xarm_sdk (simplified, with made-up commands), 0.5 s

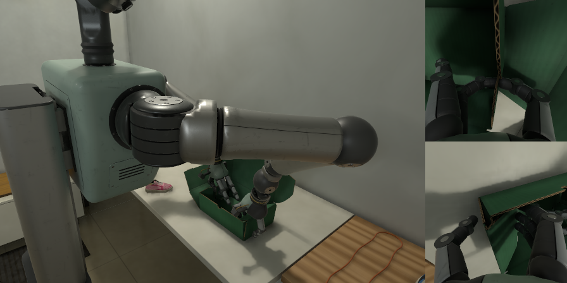R 469 -101 52, 10 33 -94, 4 94 34, 69, tips 0 -44 145, 23 43 147, 0 43 147, -23 43 146. L 532 128 34, 5 -15 -99, 0 99 -15, 0, tips 0 12 128, 23 -87 141, 0 -4 130, -23 -89 140. Base. Camera -161 -653 702, 59 71 -38, 78 -63 2
right.set_servo_cartesian([468.6, -100.5, 51.5, 160.1, 4.3, 175.8])
right.set_gripper_position(464)
right.move_thumb(0.0, -43.8, 144.6)
right.move_index(23.0, 43.0, 146.7)
right.move_middle(0.0, 42.8, 146.7)
right.move_ring(-23.0, 43.1, 146.4)
left.set_servo_cartesian([532.3, 128.0, 34.3, -171.5, 2.9, -179.8])
left.set_gripper_position(0)
left.move_thumb(0.0, 11.9, 128.3)
left.move_index(23.0, -87.2, 141.2)
left.move_middle(0.0, -3.5, 129.6)
left.move_ring(-23.0, -88.7, 140.3)
base.move(0.0, 0.0, 0.0)

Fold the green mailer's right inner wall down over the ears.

right.set_servo_cartesian([471.6, -98.9, 46.3, 161.2, 5.1, 177.5])
right.set_gripper_position(415)
right.move_thumb(0.0, -35.3, 144.6)
right.move_index(23.0, 42.9, 147.1)
right.move_middle(0.0, 43.5, 146.5)
right.move_ring(-23.0, 42.0, 146.4)
left.set_servo_cartesian([532.4, 128.0, 32.0, -171.3, 2.7, -179.8])
left.move_thumb(0.0, -2.7, 118.3)
left.move_index(23.0, -89.2, 139.8)
left.move_middle(0.0, 18.5, 111.6)
left.move_ring(-23.0, -89.7, 139.7)
